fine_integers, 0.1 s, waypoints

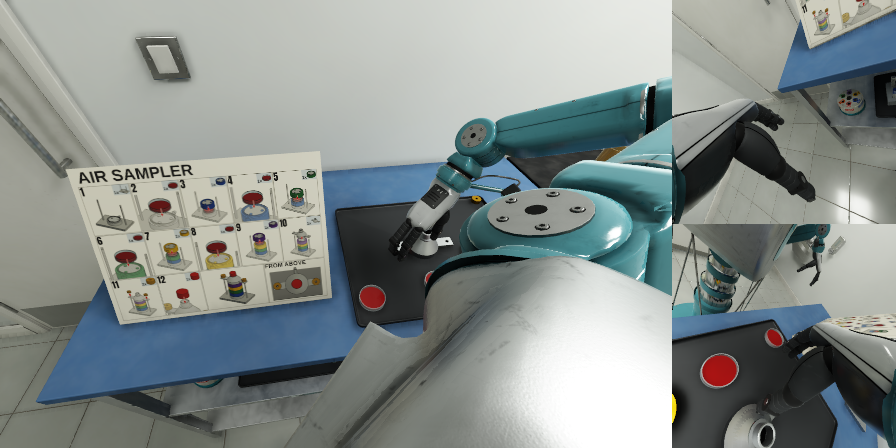R 195 -448 937, 1 -1 -100, 36 93 0, 83, tips 15 -3 125, 21 96 125, 4 96 125. L 364 196 892, -6 0 -100, -100 0 6, 96, tips 15 12 123, 21 -106 124, 4 -106 125. Base. Head -53 46. Camera 118 -64 1361, 42 -55 -72, -80 -61 0
19509,-44772,93685,5774,30800,-57,8316,1517,-250,12455,2115,9551,12543,381,9581,12515,36414,19599,89220,21910,-21919,-674,9600,1513,1198,12310,2122,-10567,12424,412,-10621,12530,0,0,0,-9192,8005

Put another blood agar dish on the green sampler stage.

15209,-44243,91277,5490,30907,-78,8432,1533,-312,12454,2111,9570,12540,384,9600,12515,36432,19519,89246,21913,-21921,-674,9600,1513,1198,12310,2122,-10567,12424,412,-10621,12529,-34,-26,2,-9101,7998
